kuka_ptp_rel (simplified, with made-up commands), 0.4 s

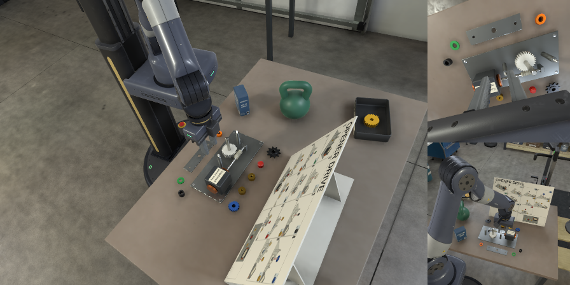R joints 40 34 97 0 48 -34, 377 -268 855, 1 0 -100, 10 100 0, 32. Torso joints 451. Base. Camera 754 -677 1541, -42 48 -77, 86 48 -17

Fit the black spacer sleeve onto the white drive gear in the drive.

PTP_REL {A1 11.03, A2 7.17, A3 -8.02, A4 0.13, A5 0.82, A6 -11.11}
GRIP(30.6)
